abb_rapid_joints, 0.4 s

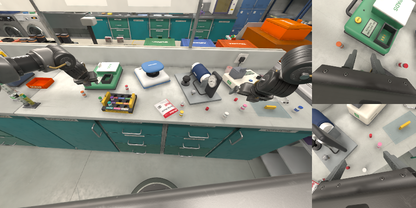R joints 118 71 -114 128 -84 -28 -5, 487 -501 177, 52 -30 -80, -50 -87 0, 110. L joints 100 35 -112 77 -56 -16 -36, 736 351 126, 55 13 -82, 22 -98 0, 42. Torso joints 765. Base. Camera 128 -8 578, 65 -6 -76, -10 -100 0
T_ROB_R: MoveAbsJ [117.6,71.0,-113.6,128.3,-83.6,-28.3,-4.9], vmax, fine, tool0;
T_ROB_R: g_MoveTo 110.0;
T_ROB_L: MoveAbsJ [100.3,34.5,-112.5,76.7,-55.7,-16.4,-36.1], vmax, fine, tool0;
T_ROB_L: g_MoveTo 41.7;
Set_torso [765.5];
Set_base [0.0,0.0,0.0];

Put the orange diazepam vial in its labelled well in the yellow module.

T_ROB_R: MoveAbsJ [117.6,71.1,-113.6,128.2,-83.5,-28.3,-5.0], vmax, fine, tool0;
T_ROB_L: MoveAbsJ [99.4,39.3,-113.3,67.5,-51.9,-11.3,-45.5], vmax, fine, tool0;
